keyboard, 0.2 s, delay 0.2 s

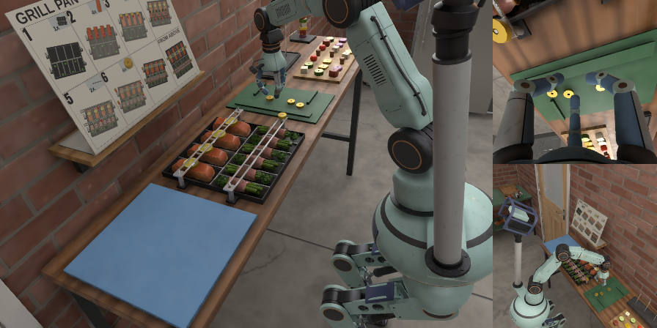R 38 605 1165, 1 100 0, -25 0 97, 40, tips 0 -28 147, 24 13 146, -24 14 146. Base. Camera 692, -6 62 78, 100 10 0

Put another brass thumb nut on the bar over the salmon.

> a5 f5 w25 q19
